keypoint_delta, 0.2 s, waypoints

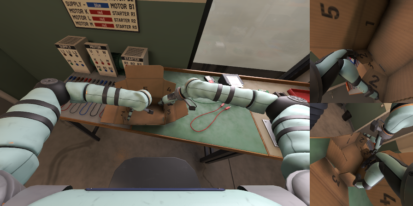R 59 485 344, -9 96 26, -99 -7 -7, 12, tips 14 22 91, 14 57 91, 6 37 61. L -152 501 315, -50 84 -22, 17 -16 -97, 81, tips 13 22 98, 18 -100 98, 1 -99 99. Base. Head 0 50. Camera 1432, 0 80 59, 100 0 0

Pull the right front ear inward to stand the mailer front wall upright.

R495493471512506468503505478t500500500m500500501 L500505501500496496502502495t500500500i501500500m512499500
